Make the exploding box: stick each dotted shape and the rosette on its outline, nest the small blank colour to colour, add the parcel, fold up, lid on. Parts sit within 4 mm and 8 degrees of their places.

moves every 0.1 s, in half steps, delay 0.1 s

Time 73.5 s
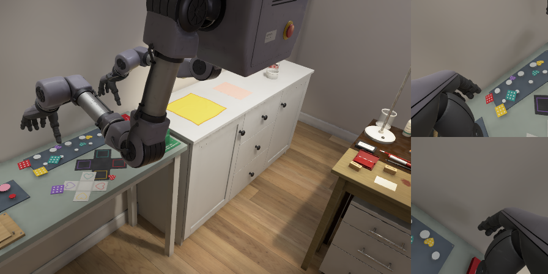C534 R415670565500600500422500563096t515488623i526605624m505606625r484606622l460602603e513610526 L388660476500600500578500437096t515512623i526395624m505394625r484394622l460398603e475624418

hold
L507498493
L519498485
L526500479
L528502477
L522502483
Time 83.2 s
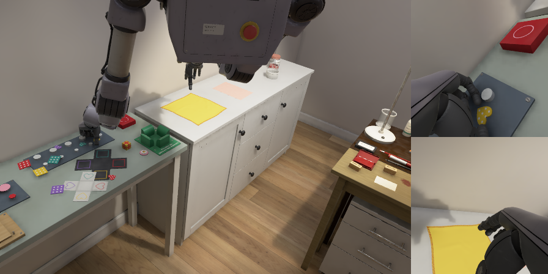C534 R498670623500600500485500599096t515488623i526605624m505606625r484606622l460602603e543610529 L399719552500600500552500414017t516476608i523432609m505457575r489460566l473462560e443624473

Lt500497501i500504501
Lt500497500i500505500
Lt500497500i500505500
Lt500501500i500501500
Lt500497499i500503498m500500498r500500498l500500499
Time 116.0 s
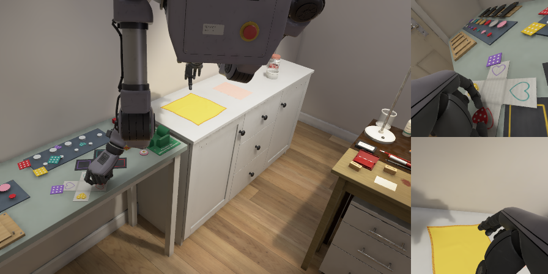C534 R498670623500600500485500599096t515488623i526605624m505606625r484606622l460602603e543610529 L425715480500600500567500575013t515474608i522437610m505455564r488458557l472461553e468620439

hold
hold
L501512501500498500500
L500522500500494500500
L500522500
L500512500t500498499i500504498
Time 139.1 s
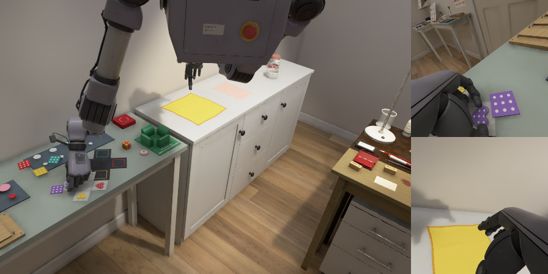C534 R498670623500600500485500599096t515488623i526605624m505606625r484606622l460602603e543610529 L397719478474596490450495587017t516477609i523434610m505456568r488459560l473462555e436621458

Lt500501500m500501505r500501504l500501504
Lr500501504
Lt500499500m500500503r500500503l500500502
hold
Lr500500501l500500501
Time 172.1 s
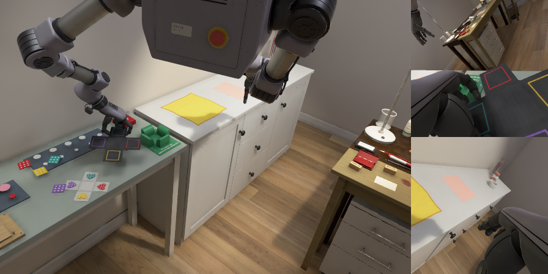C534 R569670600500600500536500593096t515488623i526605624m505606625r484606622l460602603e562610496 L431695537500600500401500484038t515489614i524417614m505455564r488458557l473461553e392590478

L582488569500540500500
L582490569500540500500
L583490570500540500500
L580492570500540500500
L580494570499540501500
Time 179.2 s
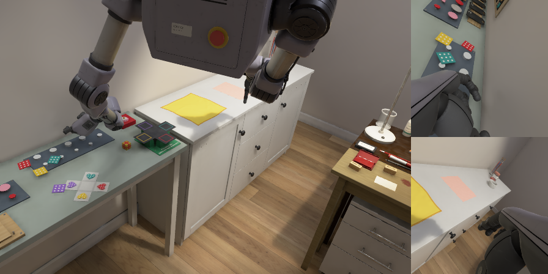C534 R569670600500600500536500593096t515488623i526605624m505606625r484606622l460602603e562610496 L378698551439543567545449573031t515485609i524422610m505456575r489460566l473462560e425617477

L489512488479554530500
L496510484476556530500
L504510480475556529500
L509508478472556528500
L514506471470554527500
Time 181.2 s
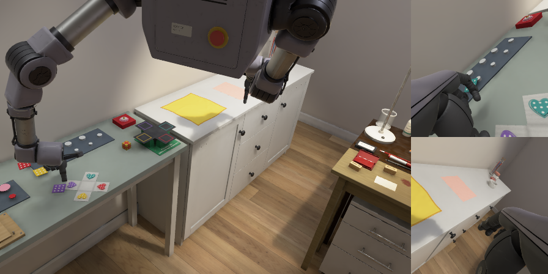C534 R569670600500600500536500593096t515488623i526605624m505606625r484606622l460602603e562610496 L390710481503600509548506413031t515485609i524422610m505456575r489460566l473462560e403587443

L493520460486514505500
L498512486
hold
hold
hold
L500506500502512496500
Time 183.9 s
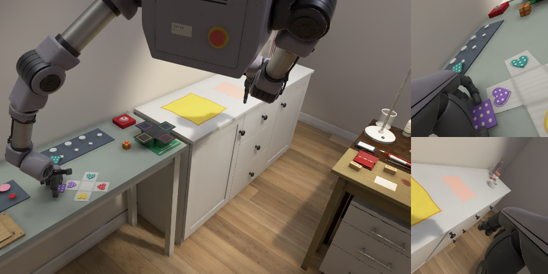C534 R569670600500600500536500593096t515488623i526605624m505606625r484606622l460602603e562610496 L388720473505600501530499405022t515480609i523429609m505456572r489460564l473462558e405594449

Lt501494498i500506498m500500497r500499498
hold
L500496500t501493498i500507498m500500497r500499497l500500498
L500490500
L500480500t501491498i500509497m500500497r500499497l500499498
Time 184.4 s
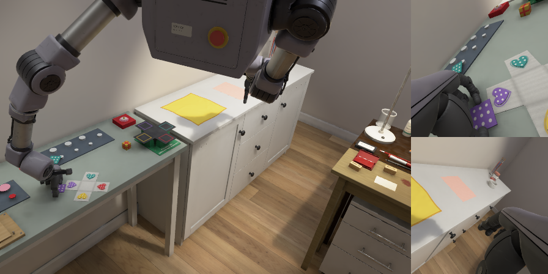C534 R569670600500600500536500593096t515488623i526605624m505606625r484606622l460602603e562610496 L388719473505600501530499405022t515480608i523429610m505456569r488459561l473461555e405594449

L500474500
L500480500m500500497r500499498l500499498
hold
hold
Lm500499499r500499499l500499498
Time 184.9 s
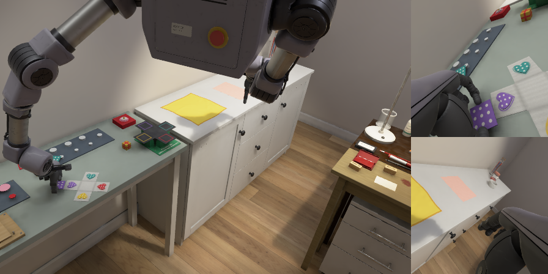C534 R569670600500600500536500593096t515488623i526605624m505606625r484606622l460602603e562610496 L388715473504600500530499405022t515480609i523429610m505456564r488458557l472460552e402589446

L500498500
L502492511503494497500
L506486524507486493500
L511482547512474486500
L516482564519464480500
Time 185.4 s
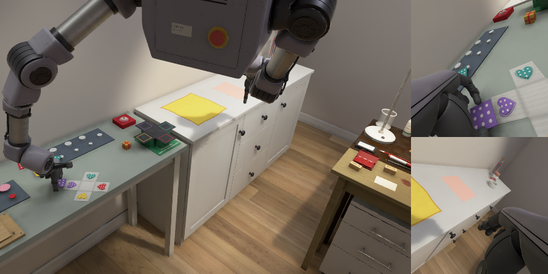C534 R569670600500600500536500593096t515488623i526605624m505606625r484606622l460602603e562610496 L389714475507600503534501406022t515480609i523429610m505455563r488457556l472460550e402588446

L519484583525456474500
L519484589525450471500
L517484590527448470500
L510484585528450469500
L509486581527450467500
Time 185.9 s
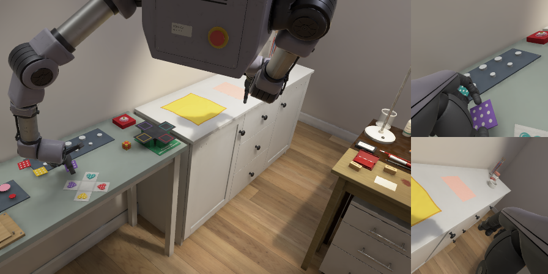C534 R569670600500600500536500593096t515488623i526605624m505606625r484606622l460602603e562610495 L394709496523594527568505427022t515480609i523429610m505455563r488457556l472460550e402590447

L505486579526450466500
L504488575526452466500
L501488572527452467500
L498488569527452464500
L496488566527452464500
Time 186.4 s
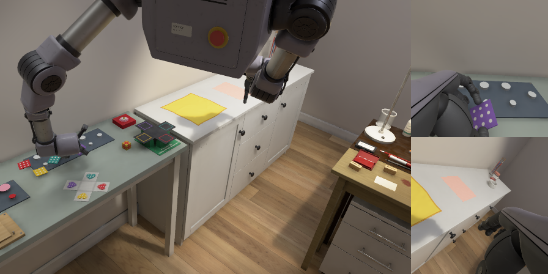C534 R569670600500600500536500593096t515488623i526605624m505606625r484606622l460602603e562610495 L395705515530578556591495458022t515480609i523429610m505455563r488457556l472460550e406596450

L493488561526454466500
L495488556524454464500
L492488553526454463500
L491490549526454463500
L490490545526454463500
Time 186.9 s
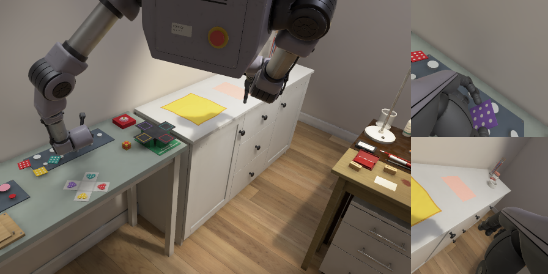C534 R569670600500600500536500593096t515488623i526605624m505606625r484606622l460602603e562610495 L393701534520550584594466498022t515480609i523429610m505455563r488457556l472460550e409601455

L490488542526454460500
L488490538524454461500
L489492535524454461500
L491494532524454459500
L493494531524456459500
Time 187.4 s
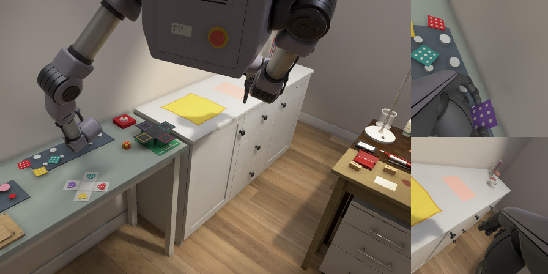C534 R569670600500600500536500593096t515488623i526605624m505606625r484606622l460602603e562610495 L390697544496527596573435521022t515480609i523429610m505455563r488457556l472460550e412606459

L493494525523456460500
L496494525523454460500
L498496521522456458500
L499500520522456458500
L502500520522456458500
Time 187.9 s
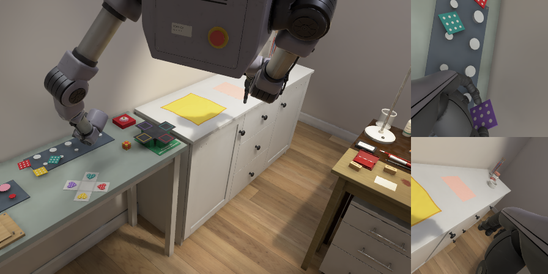C534 R569670600500600500536500593096t515488623i526605624m505606625r484606622l460602603e562610495 L387696551468515594538411527022t515480609i523429610m505455563r488457556l472460550e415608462

L506500519520456460500
L509500516519458458500
L514500515519458458500
L518500514519458458500
L522500515517456457500
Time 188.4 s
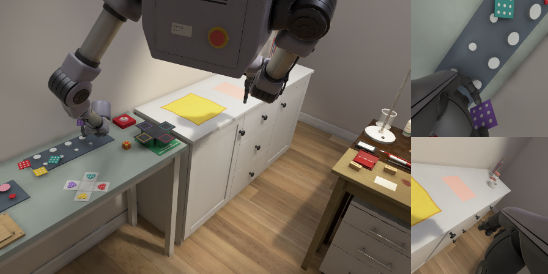C534 R569670600500600500536500593096t515488623i526605624m505606625r484606622l460602603e562610495 L388696555438517577490401514022t515480609i523429610m505455563r488457556l472460550e416610465

L525500515515456457500
L529500517516456455500
L535500514515458457500
L538500514512460457500
L543498517510460455500
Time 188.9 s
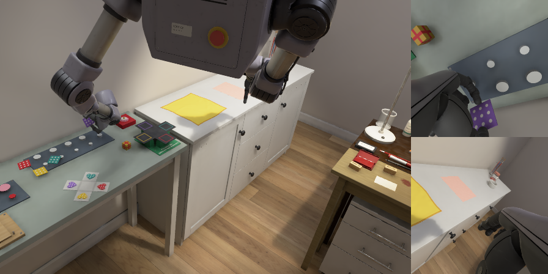C534 R569670600500600500536500593096t515488623i526605624m505606625r484606622l460602603e562610495 L394697557423536552452413488022t515480609i523429610m505455563r488457556l472460550e417611467

L547498519512458454500
L552500518510460455500
L556500519509460454500
L560500521506462454500
L564500523505462452500
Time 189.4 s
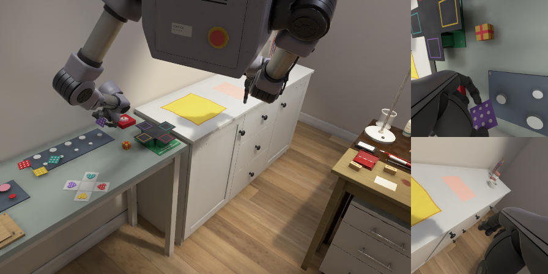C534 R569670600500600500536500593096t515488623i526605624m505606625r484606622l460602603e562610495 L407697561428562530431439460022t515480609i523429610m505455563r488457556l472460550e417612470

L568502524505462452500
L571502524502462452500
L574502525502464452500
L575502526499464452500
L578504526498464450500
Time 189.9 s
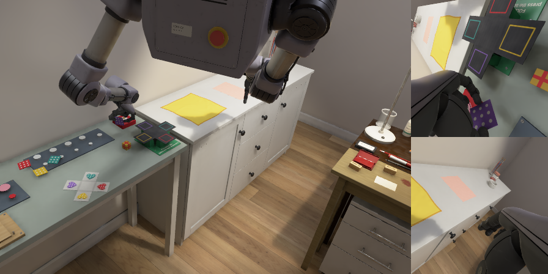C534 R569670600500600500536500593096t515488623i526605624m505606625r484606622l460602603e562610495 L425699566453587511430471435022t515480609i523429610m505455563r488457556l472460550e420614474

L577504527498468450500
L575506526498470453500
L568508524496474457500
L552508518496482469500
L532508511498488480500
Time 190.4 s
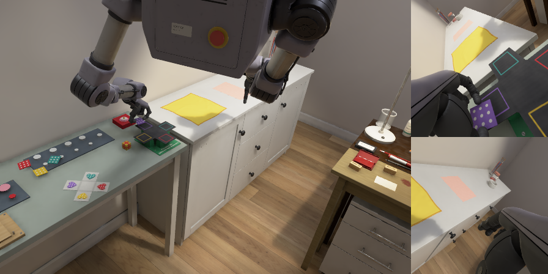C534 R569670600500600500536500593096t515488623i526605624m505606625r484606622l460602603e562610495 L444700572487599501443494418022t515480609i523429610m505455563r488457556l472460550e426618480

L515506505499494490500
hold
hold
hold
hold
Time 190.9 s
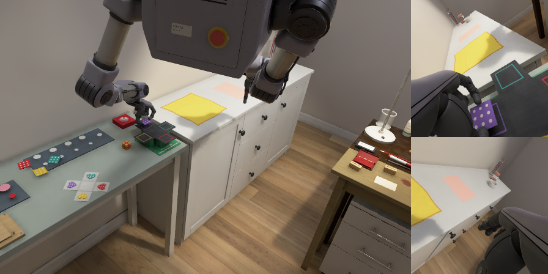C534 R569670600500600500536500593096t515488623i526605624m505606625r484606622l460602603e562610496 L451702574500600499449499414022t515480609i523429610m505455563r488457556l472460550e428619482

hold
L500508500503500503500
L500518497504498504500
L500524497
L500522497
L499514501
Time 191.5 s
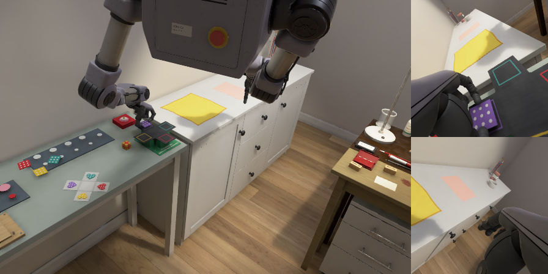C534 R569670600500600500536500593096t515488623i526605624m505606625r484606622l460602603e562610496 L451705574498600501450500413022t515480609i523429610m505455563r488457556l472460550e430620481

L500510500t501493498i499507497
Lt501498499i500503499
Lt500501500i500499500
hold
Lt500501500i500498500
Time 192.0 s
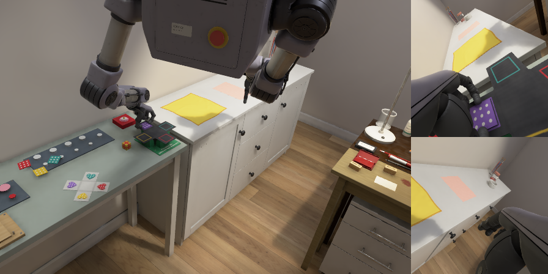C534 R569670600500600500536500593096t515488623i526605624m505606625r484606622l460602603e562610496 L451707574498600501450500413023t515480609i523429610m505455563r488457556l472460550e431620482

Lt500503500i500496500m500501503r500501503l500501502
Lt500503500i500495500m500500506r500502506l501502505
Lm500500506r500503507l501502506
Lm500500506r500502506l501502506
Lm500501505r500501504l500501504
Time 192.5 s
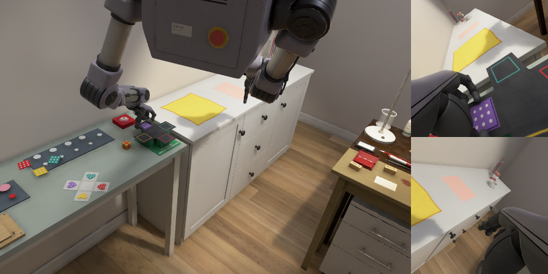C534 R569670600500600500536500593096t515488623i526605624m505606625r484606622l460602603e562610496 L451707574498600501450500413029t515483609i524424610m505456569r489459562l473462556e431620482

Lm500501504
Ll500500501
Lr500500501l500500501
Lm500500501
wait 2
L500494500
L499488499499500501500
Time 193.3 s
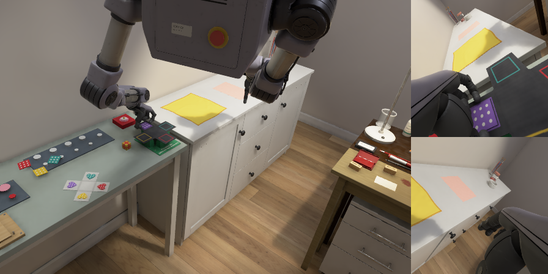C534 R569670600500600500536500593096t515488623i526605624m505606625r484606622l460602603e562610496 L451707574498600501450500413029t515484609i524424610m505457574r489460566l473463559e431620482

L496486487488500508500
L491488476477500513500
L489492467471500516500
L486496470472500517500
L492498480483500511500
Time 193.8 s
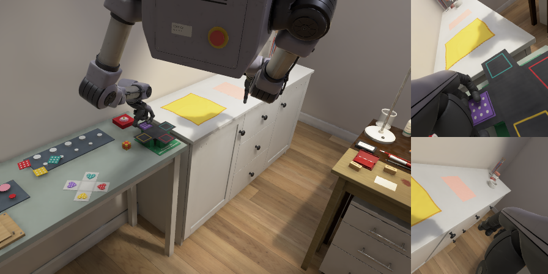C534 R569670600500600500536500593096t515488623i526605624m505606625r484606622l460602603e562610496 L448704568489598486451482415029t515484609i524424610m505457574r489460566l473463559e430620482

hold
hold
hold
L500504500
L499508501
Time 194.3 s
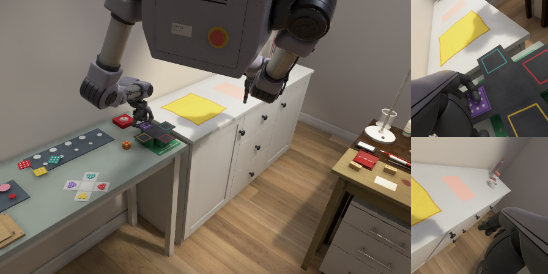C534 R569670600500600500536500593096t515488623i526605624m505606625r484606622l460602603e562610496 L448704566486597480452476416029t515484609i524424610m505457574r489460566l473463559e431620482

L500512500
L500512500
L501510499
hold
hold
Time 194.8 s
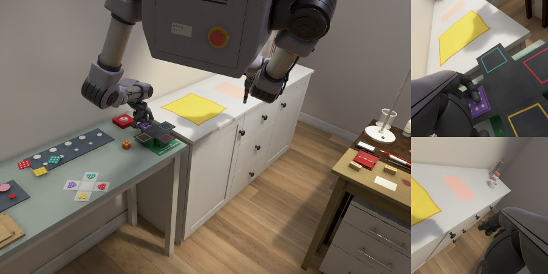C534 R569670600500600500536500593096t515488623i526605624m505606625r484606622l460602603e562610496 L448706567486597481451477416027t515484609i523426608m505457574r489460566l473463559e432621483

Li500497502
Li500496503
hold
Li500495503
L497502494
L496494493497498503500i500494503
L489484488497490500500t501502500i501492503
L477476483499480499500t500502500
L452472468500464497500i500499499
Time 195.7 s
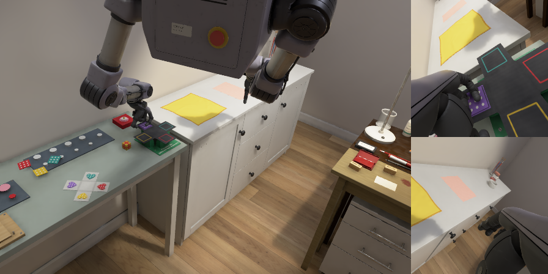C534 R569670600500600500536500593096t515488623i526605624m505606625r484606622l460602603e562610496 L447704566487597480453476415030t515484609i524421612m505457574r489460566l473463559e430620481

L431474452502446496500i500503498
L415486437503434494500
L410498434505428493500
L405506429506422495500i500501500
L405508429506422495500
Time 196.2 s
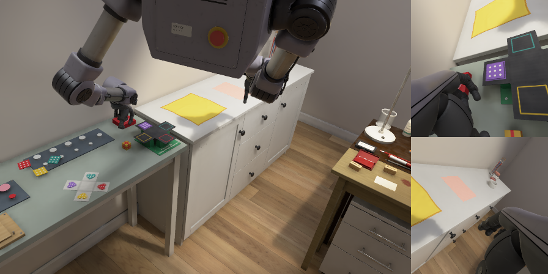C534 R569670600500600500536500593096t515488623i526605624m505606625r484606622l460602603e562610496 L430699553501598479496479402031t515485609i524421610m505457574r489460566l473463559e415610468

L408510429507424496500
L407512431507424496500
L410514431506424497500
L408514429507422499500
L410514431508422500500
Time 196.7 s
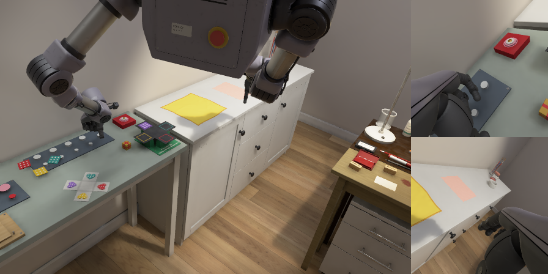C534 R569670600500600500536500593096t515488623i526605624m505606625r484606622l460602603e562610496 L407702536515598490558483420031t515485609i524422610m505457574r489460566l473463559e406599457

L407516428508420500500
L408518429508422503500
L411518430508424503500
L418520434507428505500
L425520441506436503500
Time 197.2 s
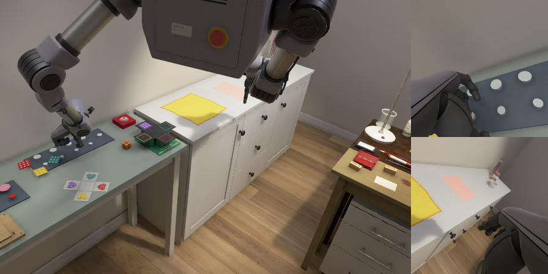C534 R569670600500600500536500593096t515488623i526605624m505606625r484606622l460602603e562610496 L384706519515598508595487473031t515485609i524422610m505457574r489460566l473463559e403595453

L447524457503452503500
L467522473501468501500
L486516488
hold
hold
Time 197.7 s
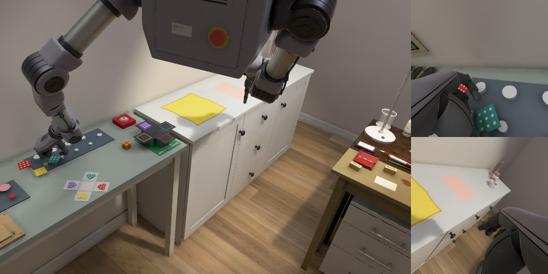C534 R569670600500600500536500593096t515488623i526605624m505606625r484606622l460602603e562610496 L371711509509598516599489509031t515485609i524422610m505457574r489460566l473463559e405597455

hold
L500514503499500501500
L499526501499498501500
L499530501
L500526500
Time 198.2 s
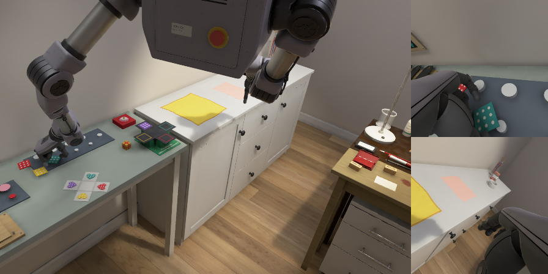C534 R569670600500600500536500593096t515488623i526605624m505606625r484606622l460602603e562610496 L371715509509598515599490510031t515485609i524422610m505457574r489460566l473463559e407600456

L499518501
L500510500
L500504500
hold
hold
Lt500498500i500502500
